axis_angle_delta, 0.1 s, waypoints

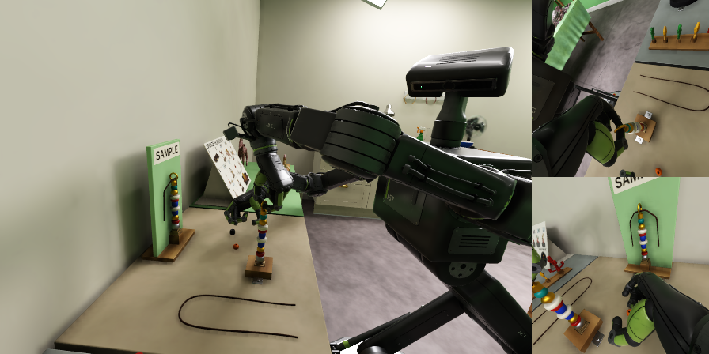R 509 -69 76, -8 77 -63, 99 10 0, 25, tips 16 19 107, 16 75 108, 6 44 74, -10 40 66, -22 39 60. L 461 25 173, 20 -17 -96, 73 -63 27, 0, tips 18 -39 106, 20 -49 107, 7 -45 63, -10 -43 56, -22 -42 51. Base. Camera 494 584 408, -5 -96 -26, -100 4 6

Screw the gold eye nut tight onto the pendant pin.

right position: 0.0 0.0 0.1; rotation: -0.36 0.10 -0.93 0.1; gripper: 2.5; thumb: 0.0 0.0 0.0; index: 0.0 0.1 0.0; middle: 0.0 0.0 0.0; ring: 0.0 0.0 0.0; little: 0.0 0.0 0.0
left position: 0.1 -0.1 -0.2; rotation: -0.20 -0.29 0.94 0.9; thumb: 0.2 -1.6 -1.0; index: 0.3 1.4 -1.0; middle: 0.0 0.0 0.0; ring: -0.1 0.0 0.0; little: 0.1 0.1 0.1
base: 0.0 0.1 0.0
